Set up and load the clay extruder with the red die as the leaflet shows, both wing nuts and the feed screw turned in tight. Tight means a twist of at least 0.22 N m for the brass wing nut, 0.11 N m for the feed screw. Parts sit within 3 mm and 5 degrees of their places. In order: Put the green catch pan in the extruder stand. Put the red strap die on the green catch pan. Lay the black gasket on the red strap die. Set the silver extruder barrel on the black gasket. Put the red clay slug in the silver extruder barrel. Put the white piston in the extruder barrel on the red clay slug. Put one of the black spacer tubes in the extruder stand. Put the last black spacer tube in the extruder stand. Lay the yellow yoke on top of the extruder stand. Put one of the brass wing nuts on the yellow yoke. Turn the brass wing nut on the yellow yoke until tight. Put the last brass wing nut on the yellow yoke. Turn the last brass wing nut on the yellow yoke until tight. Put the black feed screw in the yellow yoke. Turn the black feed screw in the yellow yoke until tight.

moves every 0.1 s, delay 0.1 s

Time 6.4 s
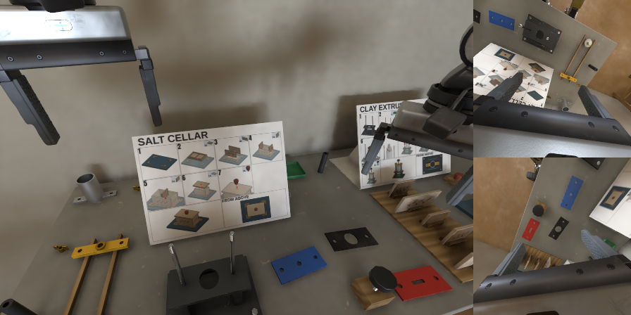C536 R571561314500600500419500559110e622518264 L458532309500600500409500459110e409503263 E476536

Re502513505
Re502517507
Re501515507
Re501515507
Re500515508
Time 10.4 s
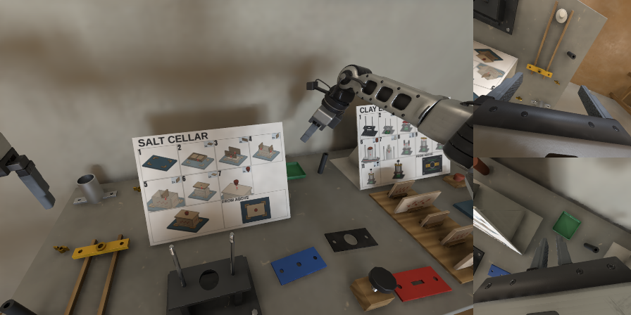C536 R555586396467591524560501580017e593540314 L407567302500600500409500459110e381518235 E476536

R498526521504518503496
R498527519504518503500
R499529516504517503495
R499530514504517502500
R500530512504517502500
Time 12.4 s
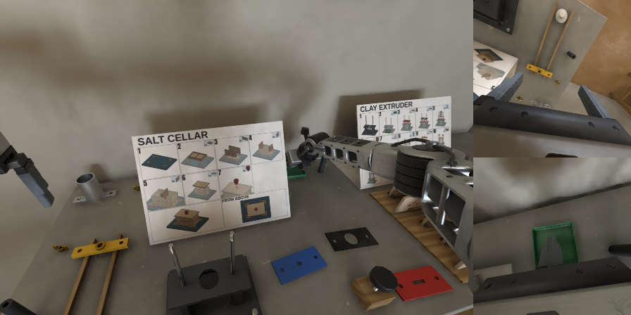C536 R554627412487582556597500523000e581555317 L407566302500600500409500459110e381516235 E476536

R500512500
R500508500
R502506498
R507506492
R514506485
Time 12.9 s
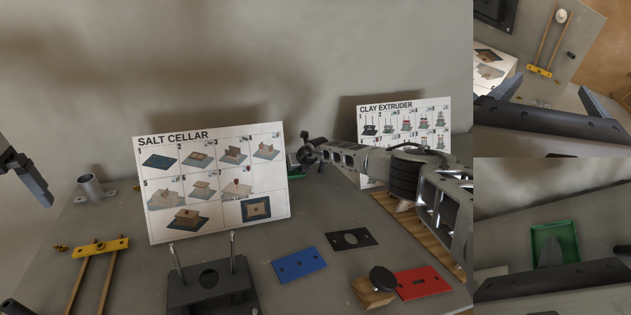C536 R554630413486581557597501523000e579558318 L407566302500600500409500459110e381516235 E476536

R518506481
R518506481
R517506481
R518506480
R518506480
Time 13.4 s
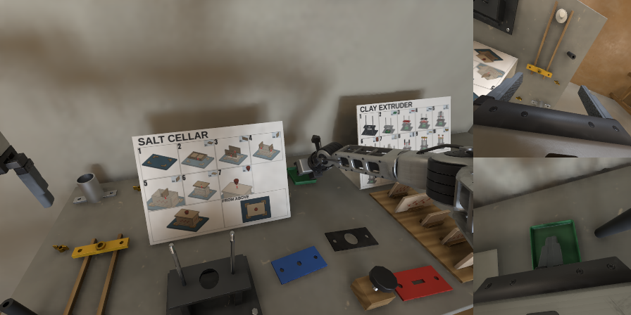C536 R562630404486581557597501523000e591555312 L407566302500600500409500459110e381516235 E476536

R518506481
R518506481
R518506481
R517506481
R515506483
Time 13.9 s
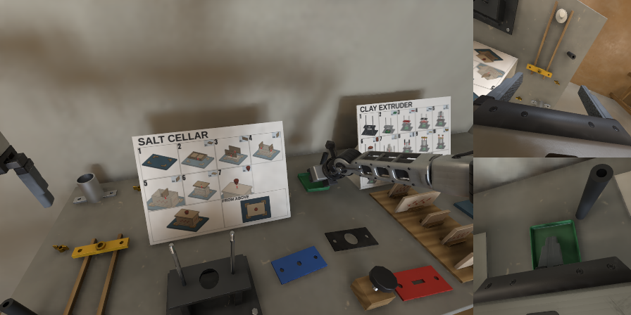C536 R571630395486581557597500523000e601551305 L407566302500600500409500459110e381516235 E476536

R510506488
R505505494
R502498497
R502491498
R500484500
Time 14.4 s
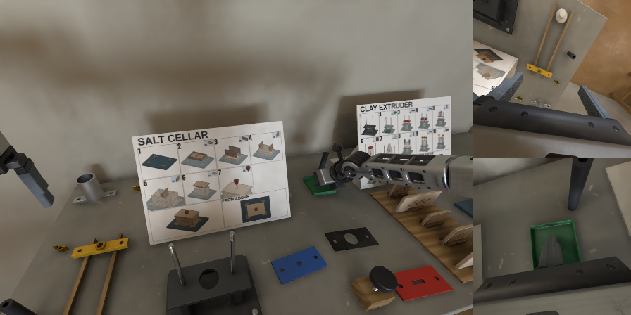C536 R574629391486582556597500523000e604549301 L407566302500600500409500459110e381516235 E476536

R499484500
R500490500
hold
hold
hold
R498496499498496499514
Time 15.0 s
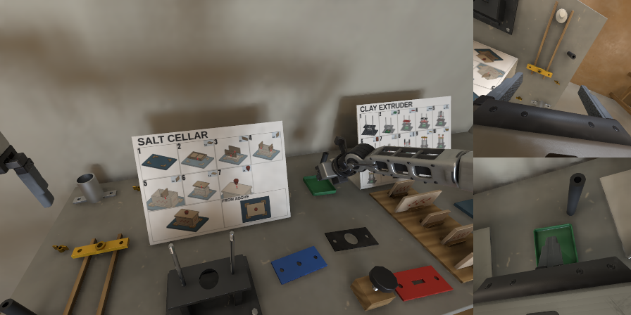C536 R574624391487582556597500523000e606546300 L407566302500600500409500459110e381516235 E476536

R496492499496491498517
R497493499494487497500
R497497497493485497510
R497498497493484497500
R497498497493484497511
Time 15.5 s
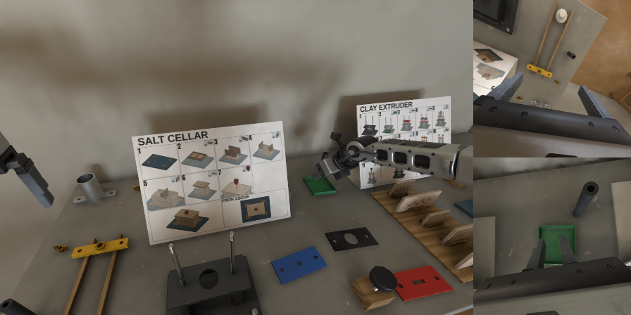C536 R573621390481587546592499540027e605546302 L407566302500600500409500459110e381516235 E476536

R497498498493484496500
R497498498493484495510
R497499497494484495500
R497499497494484495510
R498499498494484494500
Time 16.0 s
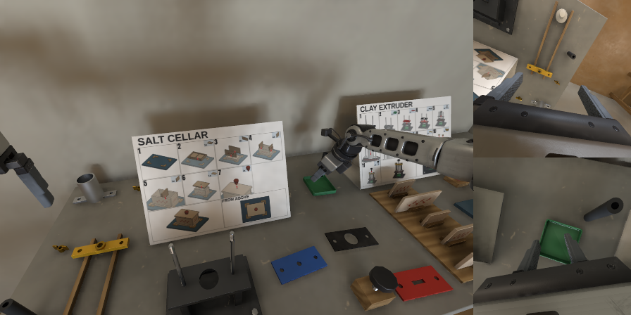C536 R571620388477593527575499566048e600547306 L407566302500600500409500459110e381516235 E476536

R498499498495484494511
R498499498495484494500e486497512
R498499498496484493510
R498499499496484493500
R498501498496484492511
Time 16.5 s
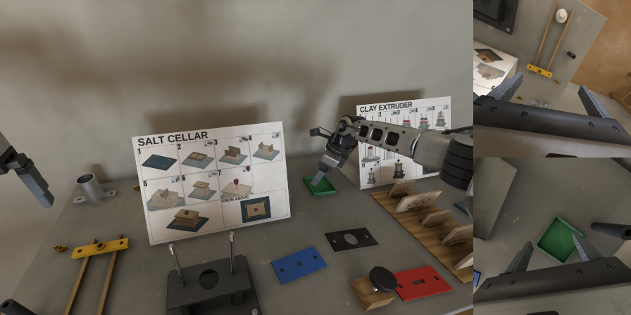C536 R570620387482598511551499586079e593547312 L407566302500600500409500459110e381516235 E476536

R498500498497484492500
R499500498497484492507
R499500499498485493500
R499500500498485493505
R499501500499484492500
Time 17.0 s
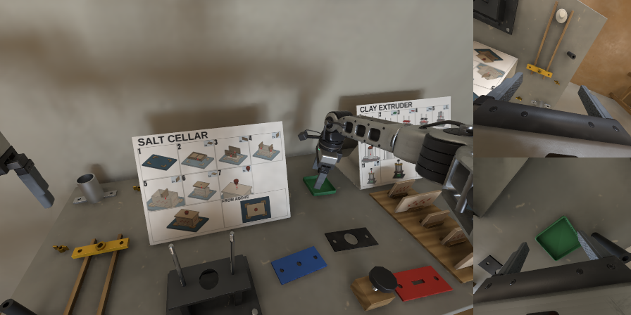C536 R569620386494600502522499598097e587547317 L407566302500600500409500459110e381516235 E476536

R499502500500484492505
R499502500500484492500
R499502500500485492503
R498505500500487493500
R497508500500490495500
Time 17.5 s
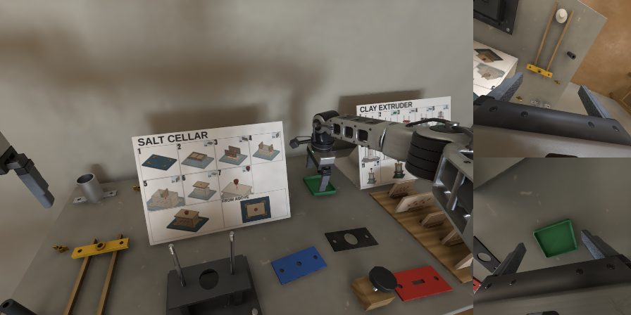C536 R569620386509600501492499600110e583547319 L407566302500600500409500459110e381516235 E476536

R498507500
R500503500500499499500
hold
hold
hold
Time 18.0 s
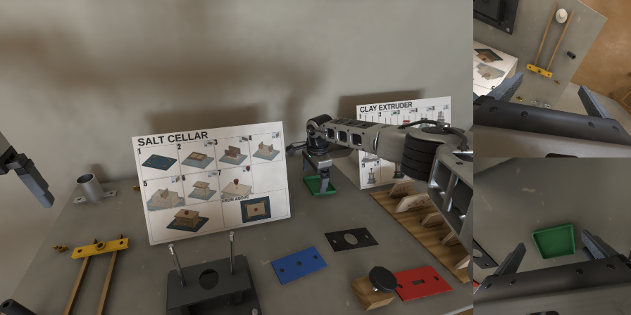C536 R568623386514599503482500598110e582548319 L407566302500600500409500459110e381516235 E476536

R501509500
R503519500
R502522500
R501519500
R500511500
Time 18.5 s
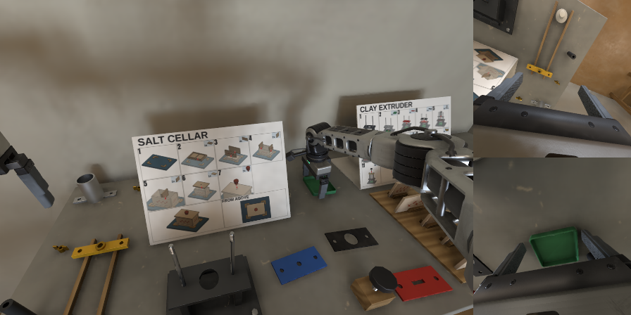C536 R569630386514599502483500598110e579551319 L407566302500600500409500459110e381516235 E476536

R500504500
hold
R500501500500500500460
R500501500500500500460
R500501500500500500460
R501501500500500500490
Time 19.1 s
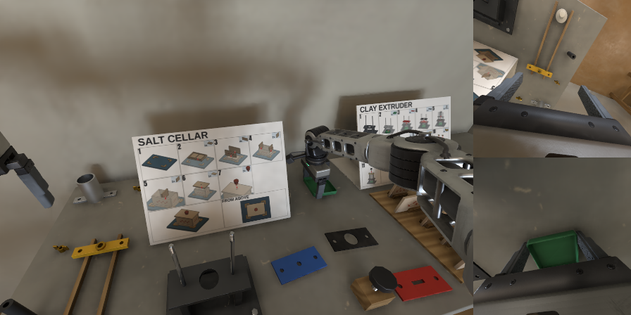C536 R569632386514599503483500598089e578552320 L407566302500600500409500459110e381516235 E476536

R501501500500500500490
R501501500500500500490
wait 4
R501501500500500500514
R501501500500500500504
R501496500500500500510
R500488500
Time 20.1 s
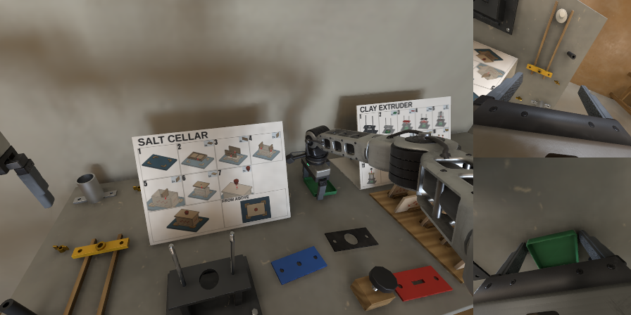C536 R569632386514599502483500598093e578552320 L407566302500600500409500459110e381516235 E476536

R500481500500500500508
R500478500
R500483500
hold
R500499500
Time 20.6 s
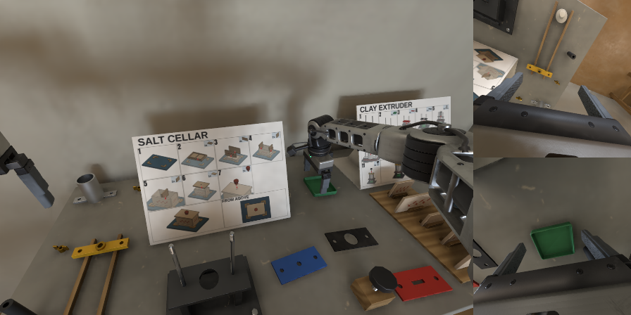C536 R569623386514599503482500598110e582548319 L407566302500600500409500459110e381516235 E476536

hold
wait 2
R500487495
R500473488
R501465479
R500464473
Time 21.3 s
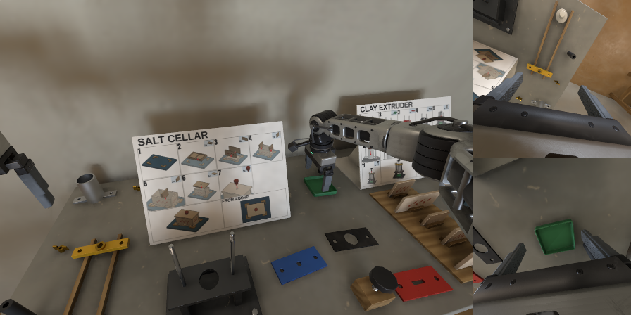C536 R569617384514599503483500598110e587545317 L407566302500600500409500459110e381516235 E476536

R498464469
R496465466
R495466465
R493466465
R491467465
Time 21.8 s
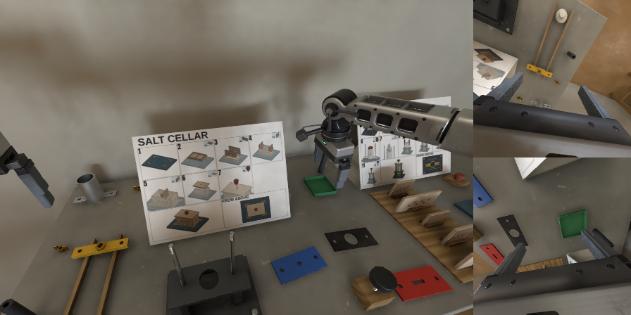C536 R568598367514599503482499598110e602537306 L407566302500600500409500459110e381516235 E476536

R489468464
R488468464
R486469464
R484470465
R483470465
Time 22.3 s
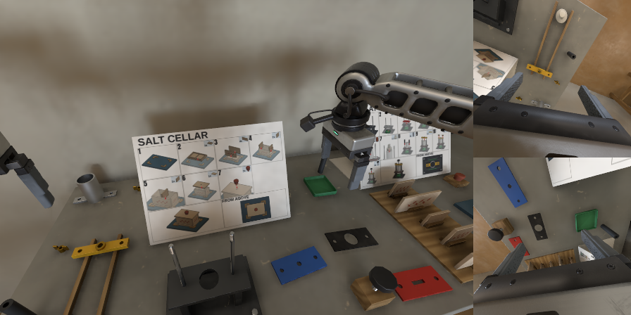C536 R562580347514599503482499598110e609534299 L407566302500600500409500459110e381516235 E476536

R481471465
R478473465
R475475466
R474480467e489491513
R477492473e489492512
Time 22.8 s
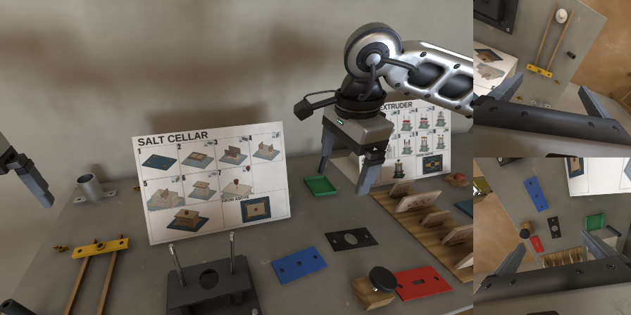C536 R551564328514599503483499598110e607531300 L407566302500600500409500459110e381516235 E476536

R481503480e491496510
R489505489
hold
hold
hold
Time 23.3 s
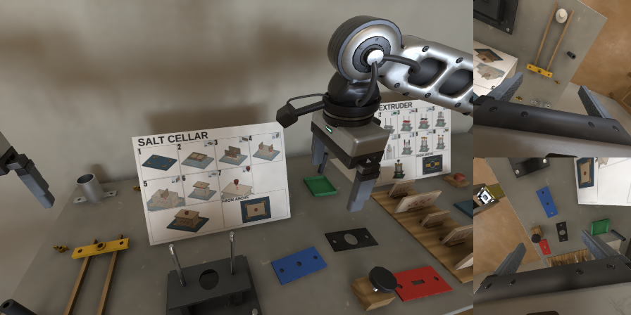C536 R543563318514599503483500598110e604529304 L407566302500600500409500459110e381516235 E476536

B499500502
B498500508
B497500518
B496500528
R499500500 L499500499 B494500536
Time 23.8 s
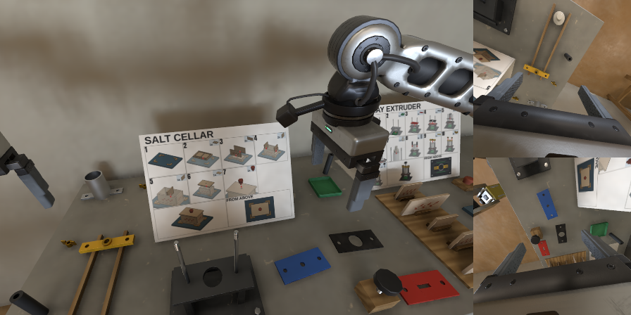C536 R543563318514599502483500598110e604529303 L407566302500600500409500459110e381516236 E476536

R499500500 B492500544
B491499552
B490499559
R499500500 L500500500 B490499565
B489500570
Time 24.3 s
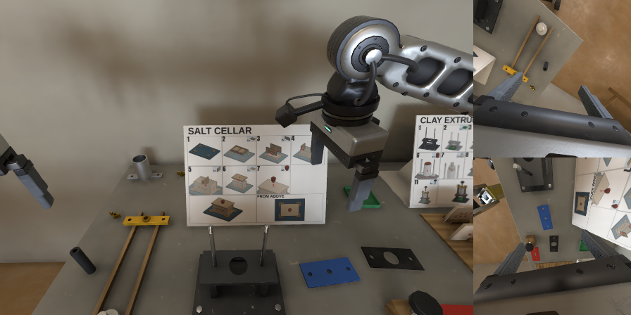C536 R543563319514599502483500598110e605529302 L407566302500600500409500459110e381516238 E476536

B488500574
B487499577
L500500499 B487499579
B487499579
B487499579
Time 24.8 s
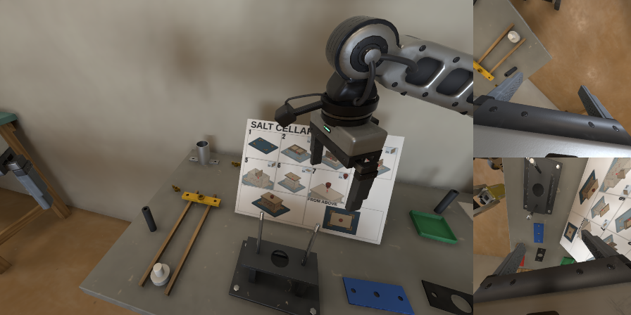C536 R543563319514599502483500598110e606529302 L407566301500600500409500459110e381517239 E476536

B487499577
B487499575
B488499571
B489499566
L500500501 B490499560
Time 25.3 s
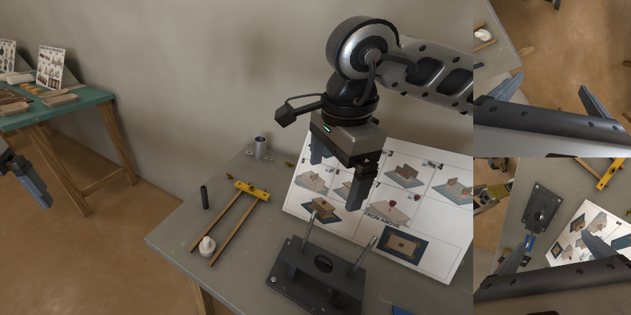C536 R543563319514599502483500598110e605529303 L407566301500600500409500459110e381517238 E476536

B491500554
B493500546
B494500538
R501500501 L501500501 B495500530
B496500521
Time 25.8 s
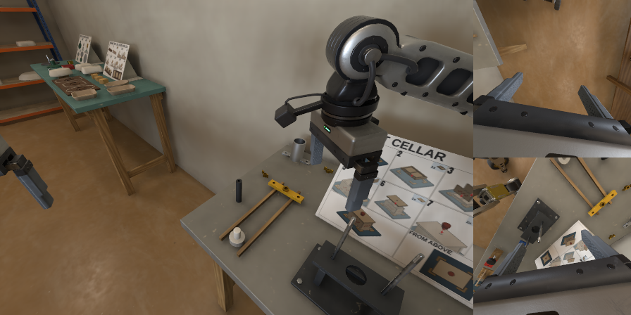C536 R543563319514599502482500598110e604529304 L407566302500600500409500459110e381517236 E476536

R501500500 B498500511
L501500501 B497500500
B490500487
R501500499 B477500473
B464501460
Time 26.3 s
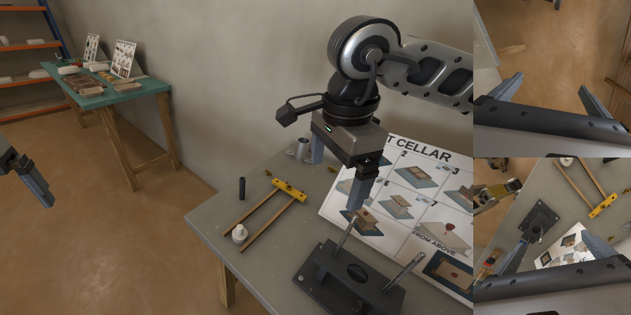C536 R543563318514599502483500598110e603529306 L407566302500600500409500459110e381516234 E476536

R503499497 L502498498 B453502448
R501499498500501500500 L501499500 B445503439
R501500499 B441504433
B439504430
B440504431
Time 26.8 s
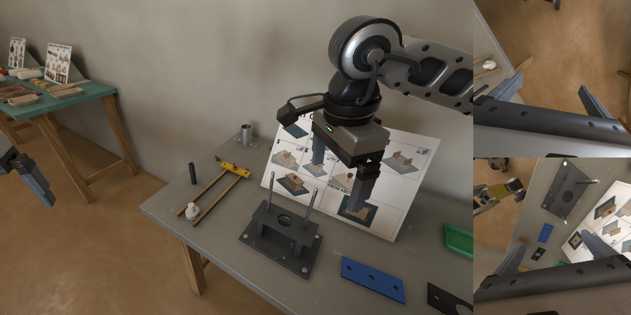C536 R543563318514599502483500599110e600529310 L407566302500600500409500459110e379516235 E476536

B443504436
B450503443
B459502453
R498500501 B470501465
B482500479
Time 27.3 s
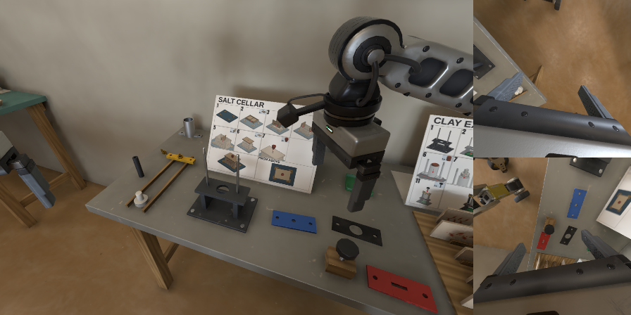C536 R543563318514599502483500599110e602529307 L407566302500600500409500459110e380516235 E476536

R498500502 L498501500 B495500491
B508500488
B520500473
B529499456
R501501501 B536498444
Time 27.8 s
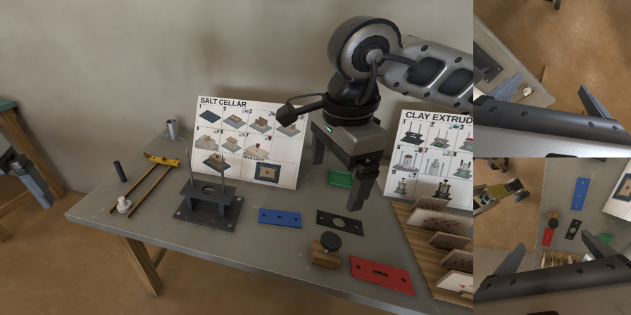C536 R543563319514599502483500599110e603529305 L407566302500600500409500459110e381517231 E476536

L501500502 B540497437
B540497437
B536498442
B530499452
L500500498 B521499466
